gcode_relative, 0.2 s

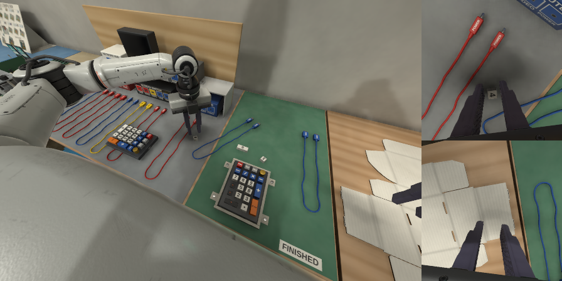R 398 -336 127, 0 0 -100, 34 94 0, 30. L 455 254 38, 0 0 -100, 68 -73 0, 27. Base. Head 25 52. Camera 138 32 458, 56 26 -79, 42 -91 0

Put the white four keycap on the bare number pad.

T1 G91 G1 X0.0 Y0.0 Z0.0 A0.0 B0.0 C0.0 S30.2
T2 G91 G1 X-0.1 Y0.7 Z-9.8
